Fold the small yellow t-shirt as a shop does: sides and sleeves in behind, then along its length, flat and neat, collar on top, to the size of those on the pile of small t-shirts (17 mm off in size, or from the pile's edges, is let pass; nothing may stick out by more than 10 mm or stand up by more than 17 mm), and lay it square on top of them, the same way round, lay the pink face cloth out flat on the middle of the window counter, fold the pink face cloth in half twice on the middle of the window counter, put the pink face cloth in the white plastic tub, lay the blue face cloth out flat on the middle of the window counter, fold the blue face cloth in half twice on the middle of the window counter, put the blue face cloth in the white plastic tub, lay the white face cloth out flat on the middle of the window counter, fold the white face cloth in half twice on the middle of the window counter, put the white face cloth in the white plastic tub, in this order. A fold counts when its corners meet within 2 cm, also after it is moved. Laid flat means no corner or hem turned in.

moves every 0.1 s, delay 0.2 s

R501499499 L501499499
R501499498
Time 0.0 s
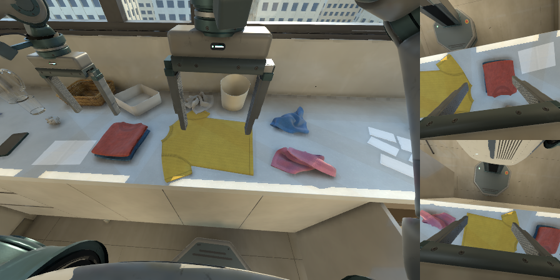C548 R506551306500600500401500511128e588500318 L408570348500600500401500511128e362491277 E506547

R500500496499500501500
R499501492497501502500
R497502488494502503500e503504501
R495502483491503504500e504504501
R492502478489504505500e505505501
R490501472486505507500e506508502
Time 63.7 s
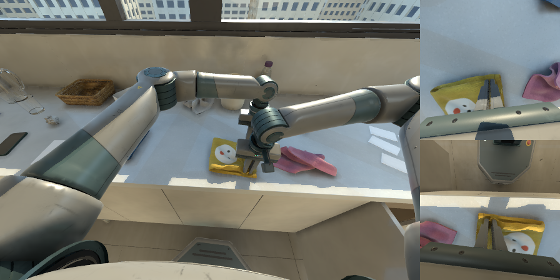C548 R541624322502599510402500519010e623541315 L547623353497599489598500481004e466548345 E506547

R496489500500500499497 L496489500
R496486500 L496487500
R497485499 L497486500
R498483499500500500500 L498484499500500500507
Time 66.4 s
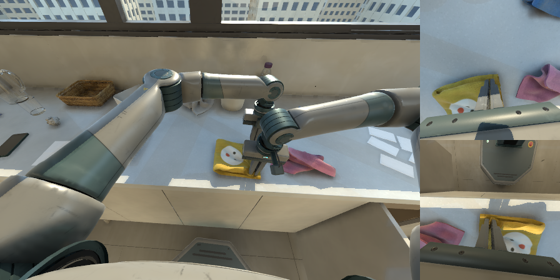C548 R546623320502599510402500519007e628541311 L552623353498599490598500481004e470549344 E506547

L498507499
R499504499500500500508 L499504499500500500508
R502501499 L502501499
R504500498500500500508 L504499498500500500509
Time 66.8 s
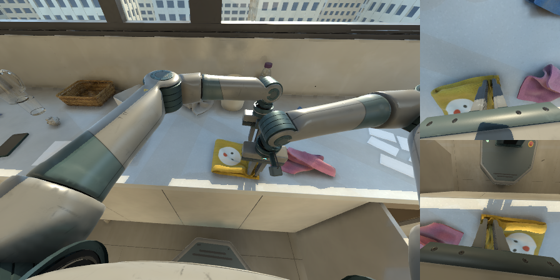C548 R546625320502599510402500519016e627543312 L552624353498599490598500481014e469550344 E506547

R505499498 L506499498
R506499498500500500508 L507499497500500500509
R506499498 L507499497
R507499498 L508499497
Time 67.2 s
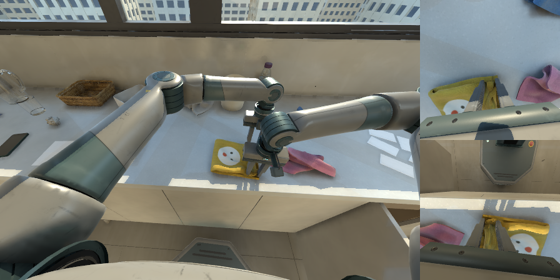C548 R547625319502599510402500519032e629543311 L553625353498599490598500481031e471550343 E506547

R508500497 L509499497
R510500497 L510499497
R512500496 L512499497
R514499496 L513499497
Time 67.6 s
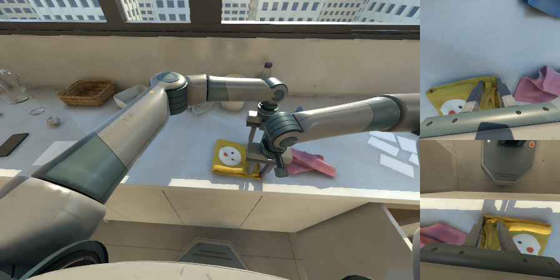C548 R549625319502599510402500519040e631543308 L556625352498599489598500481040e474550342 E506547

R515499496 L515500496
R515500496 L515500496
R514500496 L514500496
R513500497 L512499497
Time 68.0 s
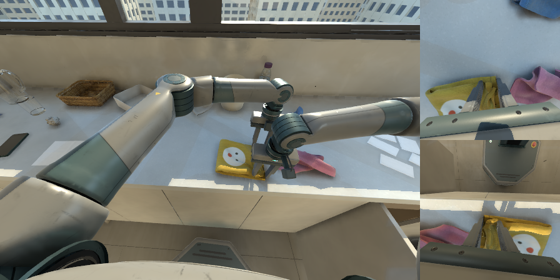C548 R554625318501599510402500518040e636544304 L560625352498599489598500481040e479551341 E506547

R510500497 L509499497
R507498498500500499503 L507498498500500499503
R502493498 L503493499
R499485499 L499486499501500499505
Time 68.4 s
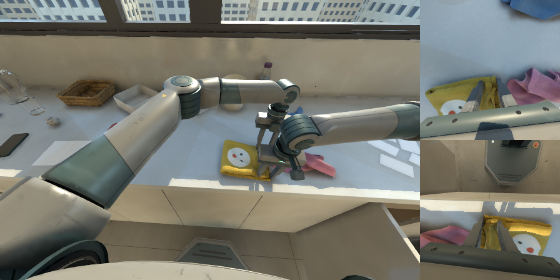C548 R559626317501599510402500519040e640544300 L565625351497599489598501481040e483552339 E506547

R496478500500500500500e500493499 L496478499501500500500e499485500
R494473500e498480500 L494474499e498483500
R491474500 L492475500e494483501
R488478501500500500503 L488478501
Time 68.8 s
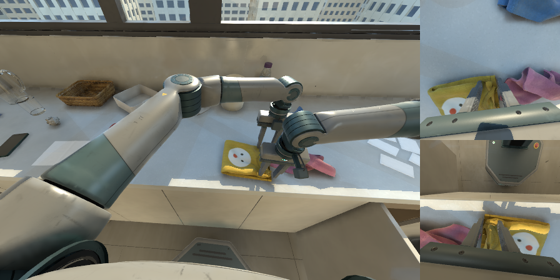C548 R559622317502599510402500518043e640542299 L566622350498599490598500481045e483549339 E506547

R483482502 L482482502
R478484504 L477483504
R472485504 L472485505
R467486505 L467486505
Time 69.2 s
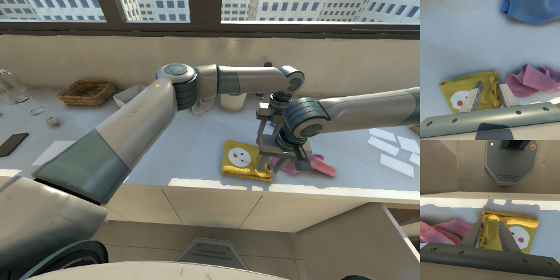C548 R556614318502599510402500519046e638535301 L562614351498599490598500481045e480544340 E506547

R462488506 L462488505
R461490506 L461490505
R471494504 L471493504
R484497501 L484496502
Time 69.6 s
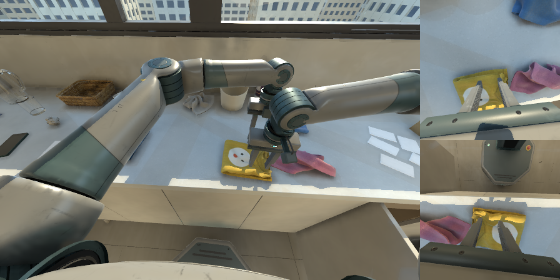C548 R546610320502599510402500518046e628531309 L552609353498600490598500482045e470541343 E506547

hold
hold
hold
hold
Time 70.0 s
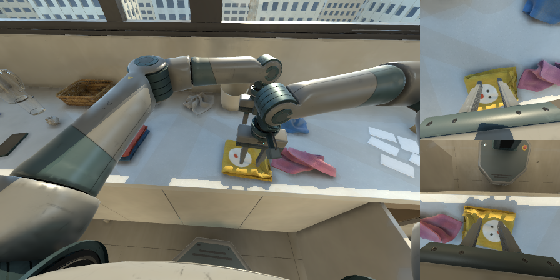C548 R539608321502599510402500519046e622530314 L546608354498599490598500482045e463541344 E506547

R502501500500500499494 L502502497500500499496
R506504501 L506504495499500499500e506502499
R510508501501500498494 L510508492499500499494
R513511501501500498500 L512509491499500498494
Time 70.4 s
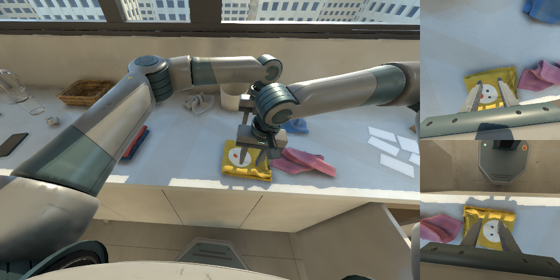C548 R539608321502599510402500518042e622530314 L546608354498599490598500482043e463541345 E506547

R513513501501500498494 L512512491499500498494
R512514501500500498500 L512514491499500498494
R509516501500500497494 L510516493499500498494
R507517500500500497500 L507517494499500497494
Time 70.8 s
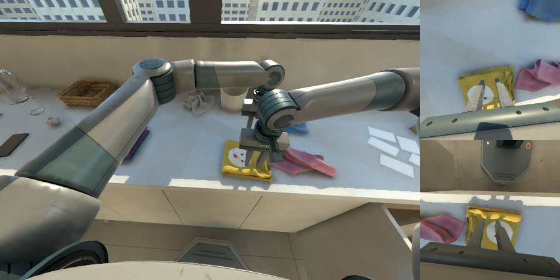C548 R543612321504599511402502518030e624533313 L550612352500599489598498481031e466543344 E506547

R504517500501500498494 L504517496499500498494
R501517500e498510502 L501518497499500498494
R500517499500500499496 L500517498500500499495
R499516499 L499517499
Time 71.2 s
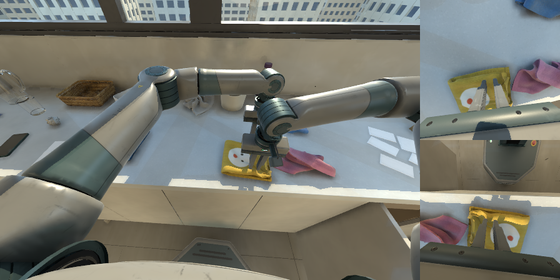C548 R546618322507599511402504519018e625536313 L553618350502599487598496481019e467547344 E506547

R499514499 L499515499
R499512499 L499512499
R499508499 L499507499
hold
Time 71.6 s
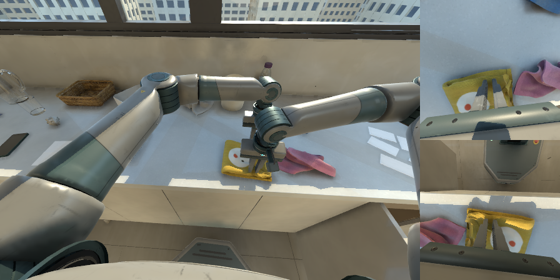C548 R547624322507599510402505519014e624539314 L553624350503599487598495481014e467551344 E506547

hold
hold
R499500499500500500510 L499501500500500500509
hold
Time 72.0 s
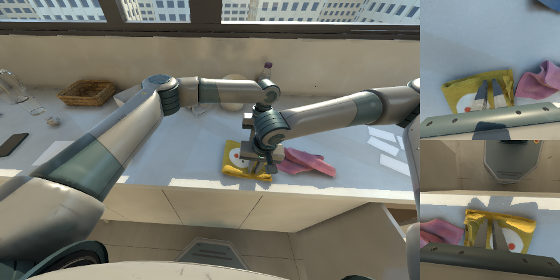C548 R547626322507599511402505519014e624541314 L553625350503599487598495481014e467553344 E506547

L498500499
L498500499
R499500500500500500511 L498500499500500500510
hold
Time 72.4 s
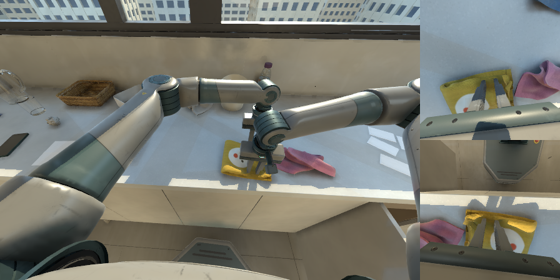C548 R547626322507599511402505519023e624541314 L553625350503599487598495481023e467553344 E506547

R499500499500500500510 L498500499500500500510
R499499499
R499499499501500500510 L498500500500500500510
hold
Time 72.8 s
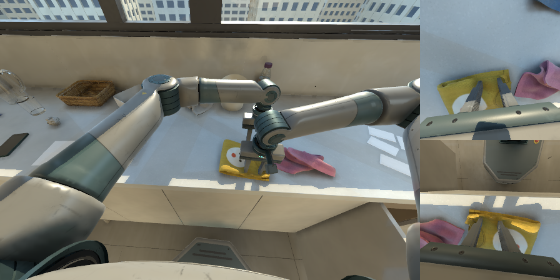C548 R547626322507599511402505519043e624541314 L553625350503599487598495481042e467553344 E506547

R499500499500500500511 L498500499500500500510
hold
R499500500500500500510 L498500499500500500510
hold
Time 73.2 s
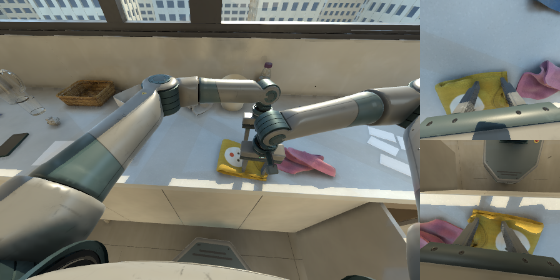C548 R547626322507599511402505519064e624541314 L553625350503599487598495481061e467553344 E506547

R499499499500500499510 L498500499500500500510
hold
R499499499500500499510 L498500499500500499510
hold
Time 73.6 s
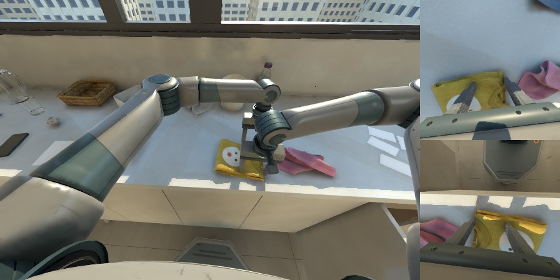C548 R547625322507599511402505518084e625541314 L553625350502599487598495481081e467552344 E506547

R499499500500500500510 L498499499500500499509
hold
R499499500500500500510 L499499499500500500510
hold
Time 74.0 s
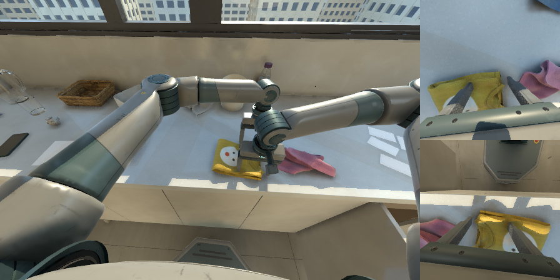C548 R547625322507599511402505518103e624541314 L553625350503599487598495481100e467552344 E506547

hold
hold
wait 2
R498496498500500500495 L498496500501500500496e500495500
R498492497500500501500 L498492500
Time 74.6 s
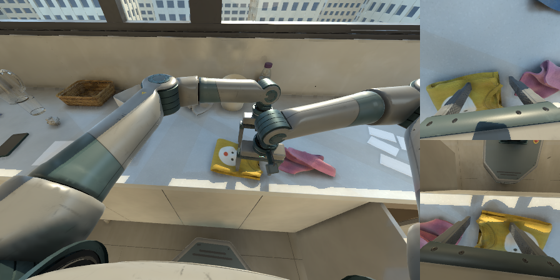C548 R547625322507599511402505518113e625541313 L553625350502599487598496481110e467552344 E506547

R498488496499500502494 L497488500502500501494
R497486496499500502500 L497487500502500502494
R496487496498500503494 L496487500503500502494
R495490496498500503500 L495490500503500503494
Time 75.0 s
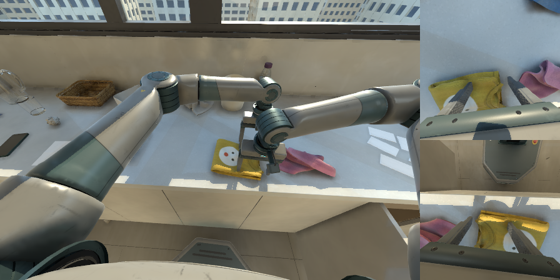C548 R546623321505599511402503518102e625540313 L552623350502599488598496481102e467550344 E506547

R494494496499500503494 L493493501502500502494
R493497496 L492497502501500501494
R493499495500500500494 L491499502500500500494
R492501496 L492501502500500500494
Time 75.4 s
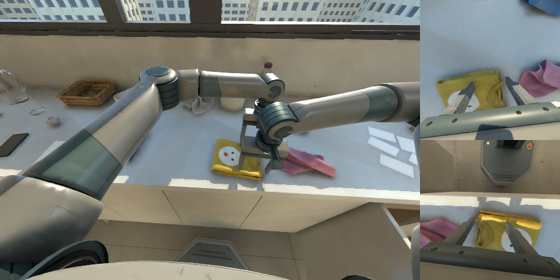C548 R545620320502600509402500518090e627538311 L551620350499600491598500481090e468547344 E506547

R494502497500500500494 L494502501500500500494
R496504498 L496504500500500500494
R499506498500500500494 L498506499500500500494
R499509499 L499508499500500500494
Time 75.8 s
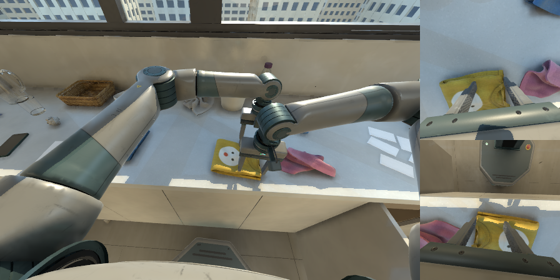C548 R543620319502600509402500518078e625539313 L549620351498600491598500481078e466547344 E506547

R499510499500500500494 L499510499500500500494
R498511499 L499510499500500500494
R499510499500500500494 L499510499500500500494
R499510499 L500509499500500500494
